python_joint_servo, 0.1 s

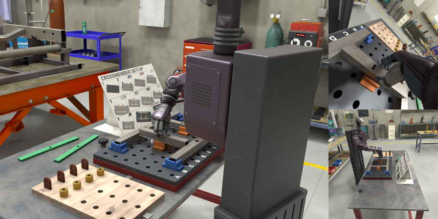R joints 82 52 -103 97 119 -57 -76, 431 -142 79, 0 -1 -100, -27 96 -1, 24, tips 13 21 104, 20 58 105, 6 58 105, -9 36 47, -18 35 43. Torso joints 693. Base. Camera -511 719 588, 70 -64 -31, -67 -74 3
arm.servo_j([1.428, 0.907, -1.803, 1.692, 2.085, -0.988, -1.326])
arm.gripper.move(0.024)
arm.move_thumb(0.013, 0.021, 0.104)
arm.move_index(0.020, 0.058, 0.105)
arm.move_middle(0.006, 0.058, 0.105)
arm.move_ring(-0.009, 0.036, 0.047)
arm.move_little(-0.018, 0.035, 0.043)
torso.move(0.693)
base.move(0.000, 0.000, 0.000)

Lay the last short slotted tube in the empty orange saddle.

arm.servo_j([1.400, 0.892, -1.802, 1.666, 2.081, -0.980, -1.343])
arm.gripper.move(0.009)
arm.move_thumb(0.015, 0.040, 0.098)
arm.move_index(0.019, 0.049, 0.103)
arm.move_middle(0.005, 0.047, 0.101)
